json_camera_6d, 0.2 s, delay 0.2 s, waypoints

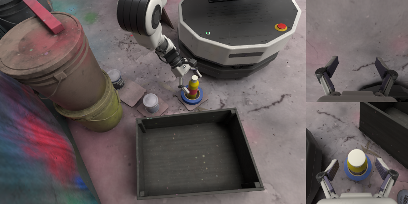R 196 -81 797, 63 69 36, -61 73 -32, 96. L 652 68 618, 11 47 87, -99 4 11, 96. Camera 793, -11 -47 -87
{"right": {"position": [0.196, -0.081, 0.797], "rotation": [0.477, 0.018, -0.879, -0.610, 0.727, -0.316], "gripper": 0.096}, "left": {"position": [0.652, 0.068, 0.618], "rotation": [-0.021, 0.882, -0.471, -0.993, 0.036, 0.111], "gripper": 0.096}}

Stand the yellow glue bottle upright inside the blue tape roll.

{"right": {"position": [0.177, -0.107, 0.771], "rotation": [0.478, 0.017, -0.878, -0.610, 0.726, -0.318], "gripper": 0.096}, "left": {"position": [0.652, 0.068, 0.617], "rotation": [-0.021, 0.881, -0.472, -0.993, 0.035, 0.110], "gripper": 0.096}}
